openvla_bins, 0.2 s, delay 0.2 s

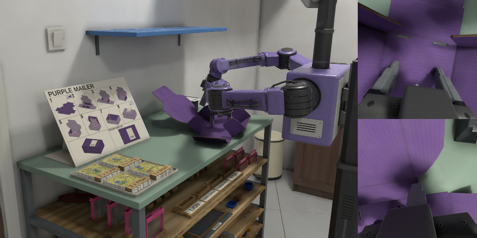R 122 -81 1941, -37 86 35, 28 -26 93, 0. L 208 23 1867, 11 77 63, 96 8 -27, 74. Base. Camera 536, 0 -96 -27

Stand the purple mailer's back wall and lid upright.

142 133 125 128 128 130 0 128 128 128 128 128 128 201 128 128 128
